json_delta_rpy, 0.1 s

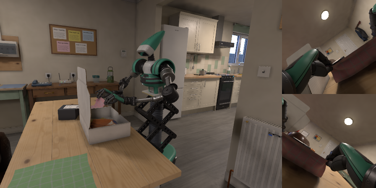R 532 -83 881, 86 13 -49, 48 7 87, 0, tips 12 41 124, 21 47 124, 3 46 125, -12 47 122, -28 86 110. L 527 123 880, 86 -12 -49, -49 7 -87, 0, tips 15 -42 124, 21 -50 125, 6 -46 124, -13 -47 121, -28 -49 109. Base. Camera 841 1266 1205, -47 -86 -21, -88 47 3

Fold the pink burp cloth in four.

{"right": {"position": {"x": -7.6, "y": 0.2, "z": -8.0}}, "left": {"position": {"x": -7.5, "y": 0.3, "z": -7.9}, "rotation": {"roll": 0.0, "pitch": -0.3, "yaw": 0.0}}}
